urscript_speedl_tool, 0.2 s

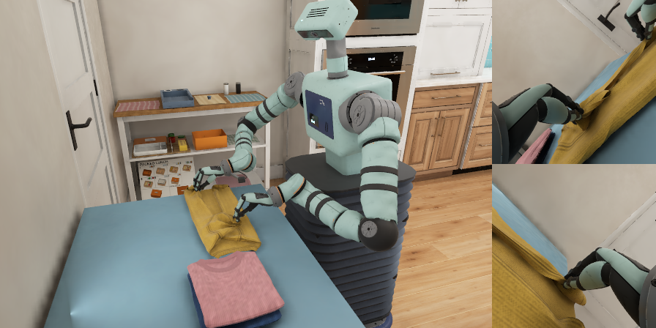R -188 555 1103, -58 80 -17, -76 -61 -23, 0, tips 12 33 106, 17 42 105, 3 40 106. L -34 549 892, -59 80 -13, 78 60 18, 0, tips 13 -41 104, 20 -46 107, 2 -39 106. Base. Camera 588, -1 39 92, 100 2 0

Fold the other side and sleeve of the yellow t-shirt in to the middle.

speedl(in_tool([0.000, -0.004, 0.008, -0.06, 0.00, 0.00]), a=5) # right
rq_move(255) # right
set_thumb([0.000, 0.000, 0.000]) # right
set_index([0.000, 0.000, 0.000]) # right
set_middle([0.000, 0.000, 0.000]) # right
speedl(in_tool([0.002, 0.014, 0.014, 0.03, 0.00, 0.00]), a=5) # left
rq_move(254) # left
set_thumb([0.000, 0.000, 0.000]) # left
set_index([0.000, 0.000, 0.000]) # left
set_middle([0.000, 0.000, 0.000]) # left
set_base([0.000, 0.000, 0.00])
